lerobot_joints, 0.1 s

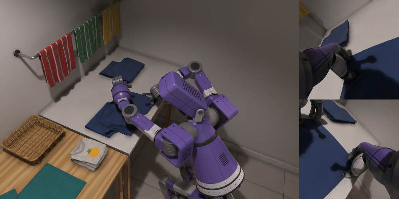R joints 144 25 -111 111 70 -94 127, 535 -89 836, 1 0 -100, 75 -67 1, 46, tips 15 16 124, 21 77 125, 4 77 125, -13 78 122. L joints 120 8 -72 37 87 -61 -23, 735 19 836, 0 -1 -100, -68 73 -1, 46, tips 15 -16 124, 21 -77 125, 4 -77 125, -13 -78 122. Torso joints 265. Base. Camera -331 805 2032, 51 -51 -69, -67 -74 5
{"right_j1.pos": 143.7, "right_j2.pos": 24.8, "right_j3.pos": -110.9, "right_j4.pos": 110.9, "right_j5.pos": 69.9, "right_j6.pos": -94.3, "right_j7.pos": 127.1, "right_grip.pos": 48, "right_thumb_x.pos": 15.2, "right_thumb_y.pos": 16.4, "right_thumb_z.pos": 124.3, "right_index_x.pos": 21.0, "right_index_y.pos": 77.1, "right_index_z.pos": 125.4, "right_middle_x.pos": 3.9, "right_middle_y.pos": 77.4, "right_middle_z.pos": 125.1, "right_ring_x.pos": -12.7, "right_ring_y.pos": 77.6, "right_ring_z.pos": 121.5, "left_j1.pos": 120.4, "left_j2.pos": 8.5, "left_j3.pos": -72.1, "left_j4.pos": 37.0, "left_j5.pos": 87.0, "left_j6.pos": -60.7, "left_j7.pos": -23.2, "left_grip.pos": 48, "left_thumb_x.pos": 14.7, "left_thumb_y.pos": -15.8, "left_thumb_z.pos": 124.2, "left_index_x.pos": 21.0, "left_index_y.pos": -77.2, "left_index_z.pos": 125.3, "left_middle_x.pos": 4.0, "left_middle_y.pos": -76.9, "left_middle_z.pos": 124.9, "left_ring_x.pos": -12.5, "left_ring_y.pos": -77.8, "left_ring_z.pos": 121.6, "t1.pos": 265.4, "forward.pos": 0.0, "left.pos": 0.0, "turn_left.pos": 0.0}

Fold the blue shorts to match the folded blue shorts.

{"right_j1.pos": 143.4, "right_j2.pos": 24.8, "right_j3.pos": -111.0, "right_j4.pos": 110.8, "right_j5.pos": 69.8, "right_j6.pos": -94.0, "right_j7.pos": 127.1, "right_grip.pos": 30, "right_thumb_x.pos": 15.7, "right_thumb_y.pos": 30.9, "right_thumb_z.pos": 122.3, "right_index_x.pos": 21.0, "right_index_y.pos": 69.0, "right_index_z.pos": 124.4, "right_middle_x.pos": 3.9, "right_middle_y.pos": 73.4, "right_middle_z.pos": 124.5, "right_ring_x.pos": -12.7, "right_ring_y.pos": 72.3, "right_ring_z.pos": 121.5, "left_j1.pos": 120.2, "left_j2.pos": 8.3, "left_j3.pos": -72.1, "left_j4.pos": 36.6, "left_j5.pos": 87.0, "left_j6.pos": -60.6, "left_j7.pos": -23.5, "left_grip.pos": 30, "left_thumb_x.pos": 16.2, "left_thumb_y.pos": -31.9, "left_thumb_z.pos": 121.7, "left_index_x.pos": 21.0, "left_index_y.pos": -69.2, "left_index_z.pos": 124.3, "left_middle_x.pos": 3.9, "left_middle_y.pos": -73.4, "left_middle_z.pos": 124.4, "left_ring_x.pos": -12.5, "left_ring_y.pos": -71.9, "left_ring_z.pos": 121.6, "t1.pos": 265.0, "forward.pos": 0.1, "left.pos": -0.2, "turn_left.pos": 0.0}
